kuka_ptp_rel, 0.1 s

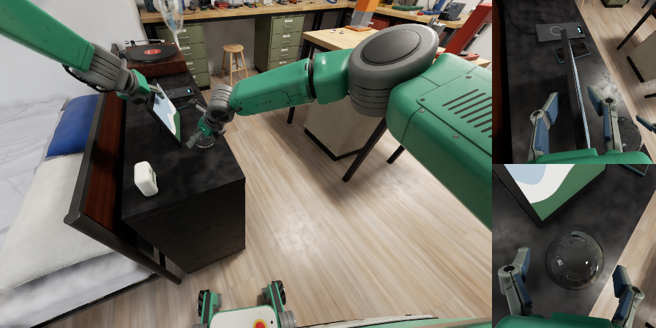R joints 98 0 60 69 88 35 37, 648 86 59, 43 38 -82, 66 -75 0, 116. L joints 132 2 6 87 61 -1 135, 726 243 177, 69 -12 -71, 14 -95 29, 46. Torso joints 221. Base. Camera 124 -7 483, 66 -8 -75, -11 -99 0

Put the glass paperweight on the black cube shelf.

R: PTP_REL {A1 2.14, A2 1.57, A3 0.13, A4 3.45, A5 -0.42, A6 0.55, A7 1.72}
L: PTP_REL {A1 2.14, A2 1.19, A3 0.77, A4 2.76, A5 -0.33, A6 1.05, A7 -0.56}
L: GRIP(86.1)
SET_base({forward 0.3, left 0.1, turn_left 0.00})
